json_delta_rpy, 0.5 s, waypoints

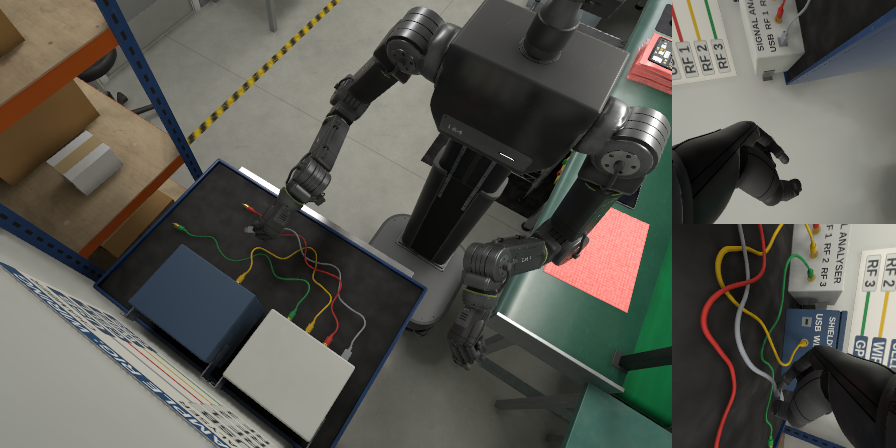R 466 -356 51, 31 -66 -68, 91 42 0, 4, tips 9 27 104, 15 50 105, 6 36 56, -8 34 50, -18 33 45. L 466 208 134, 35 74 -57, -91 42 0, 13, tips 13 -21 104, 12 -57 106, 5 -36 62, -8 -33 56, -18 -33 49. Base. Camera 714 20 958, -37 -23 -90, -57 82 3

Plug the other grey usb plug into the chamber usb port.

{"right": {"position": {"x": 15.7, "y": 34.9, "z": 15.8}, "rotation": {"roll": 1.9, "pitch": 2.0, "yaw": 22.3}, "grip": 0.00, "thumb": {"thumb_x": 3.1, "thumb_y": 21.0, "thumb_z": -8.5}, "index": {"index_x": 2.2, "index_y": -21.2, "index_z": -9.9}, "middle": {"middle_x": 0.0, "middle_y": 1.0, "middle_z": -2.7}, "ring": {"ring_x": 0.1, "ring_y": 1.7, "ring_z": -2.9}, "little": {"little_x": 0.0, "little_y": 1.0, "little_z": -2.0}}, "left": {"position": {"x": -0.6, "y": 0.3, "z": 0.1}, "thumb": {"thumb_x": 0.9, "thumb_y": 0.6, "thumb_z": -0.2}, "index": {"index_x": -0.1, "index_y": 0.3, "index_z": 0.0}, "middle": {"middle_x": 0.0, "middle_y": -0.1, "middle_z": 0.2}, "ring": {"ring_x": 0.0, "ring_y": 0.0, "ring_z": 0.1}, "little": {"little_x": 0.0, "little_y": 0.0, "little_z": -1.4}}, "base": {"forward": -0.1, "left": 0.2, "turn_left": 0.0}}
